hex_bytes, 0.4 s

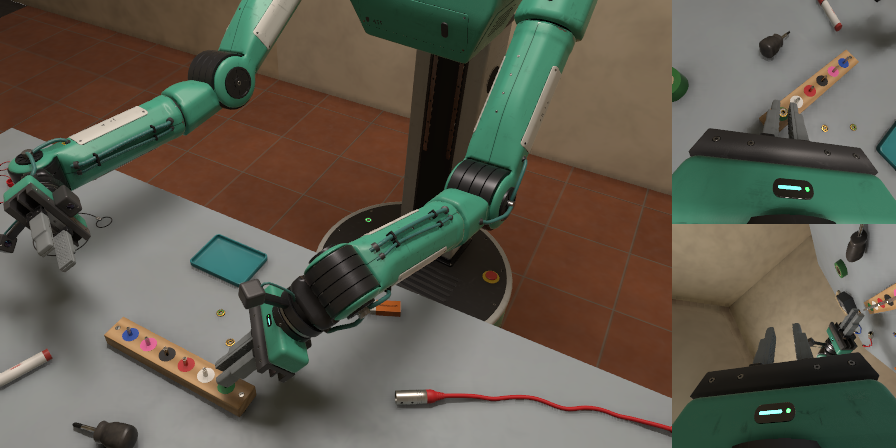R -361 550 542, 46 -11 -88, 42 90 12, 26. L -143 676 449, -72 67 -15, -21 0 98, 13. Camera 735, 0 68 74, 100 0 0

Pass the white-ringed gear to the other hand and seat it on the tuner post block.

8008007FE800801800C487F97FD833800800800FFF
